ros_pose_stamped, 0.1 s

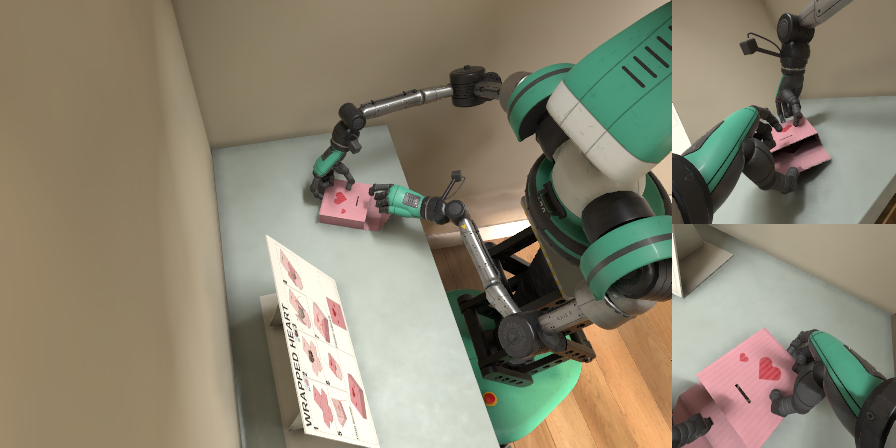R 499 -322 38, -24 30 -92, 97 6 -23, 41, tips 14 10 116, 14 88 117, 6 44 74, -10 40 66, -21 39 59. L 382 -260 58, 39 -48 -78, -78 28 -56, 42, tips 15 -8 117, 15 -85 118, 6 -44 75, -10 -40 66, -21 -39 59. Base. Camera 667 625 1263, -10 -56 -82, -99 17 0
right_pose: {position: {x: 0.4990, y: -0.3222, z: 0.0377}, orientation: {x: -0.684, y: -0.703, z: -0.027, w: 0.194}}
right_gripper: {position: 0.0406}
right_thumb: {thumb_x: 0.0145, thumb_y: 0.0101, thumb_z: 0.1165}
right_index: {index_x: 0.0144, index_y: 0.0877, index_z: 0.1174}
right_middle: {middle_x: 0.0059, middle_y: 0.0436, middle_z: 0.0739}
right_ring: {ring_x: -0.0101, ring_y: 0.0401, ring_z: 0.0658}
right_little: {little_x: -0.0212, little_y: 0.0392, little_z: 0.0593}
left_pose: {position: {x: 0.3818, y: -0.2596, z: 0.0582}, orientation: {x: -0.502, y: 0.800, z: -0.327, w: 0.041}}
left_gripper: {position: 0.0417}
left_thumb: {thumb_x: 0.0145, thumb_y: -0.0077, thumb_z: 0.1169}
left_index: {index_x: 0.0151, index_y: -0.0852, index_z: 0.1180}
left_middle: {middle_x: 0.0058, middle_y: -0.0437, middle_z: 0.0746}
left_ring: {ring_x: -0.0100, ring_y: -0.0401, ring_z: 0.0665}
left_little: {little_x: -0.0214, little_y: -0.0387, little_z: 0.0593}
base: {forward: 0.0000, left: 0.0000, turn_left: 0.000}

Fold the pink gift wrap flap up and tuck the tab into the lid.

right_pose: {position: {x: 0.4979, y: -0.3209, z: 0.0329}, orientation: {x: -0.683, y: -0.704, z: -0.029, w: 0.193}}
right_gripper: {position: 0.0408}
right_thumb: {thumb_x: 0.0126, thumb_y: 0.0088, thumb_z: 0.1168}
right_index: {index_x: 0.0145, index_y: 0.0844, index_z: 0.1176}
right_middle: {middle_x: 0.0059, middle_y: 0.0436, middle_z: 0.0738}
right_ring: {ring_x: -0.0102, ring_y: 0.0401, ring_z: 0.0657}
right_little: {little_x: -0.0215, little_y: 0.0393, little_z: 0.0584}
left_pose: {position: {x: 0.3936, y: -0.2638, z: 0.0609}, orientation: {x: -0.502, y: 0.799, z: -0.330, w: 0.044}}
left_gripper: {position: 0.0379}
left_thumb: {thumb_x: 0.0140, thumb_y: -0.0120, thumb_z: 0.1161}
left_index: {index_x: 0.0151, index_y: -0.0853, index_z: 0.1173}
left_middle: {middle_x: 0.0058, middle_y: -0.0437, middle_z: 0.0747}
left_ring: {ring_x: -0.0108, ring_y: -0.0402, ring_z: 0.0661}
left_little: {little_x: -0.0209, little_y: -0.0387, little_z: 0.0600}
base: {forward: 0.0002, left: 0.0000, turn_left: 0.000}
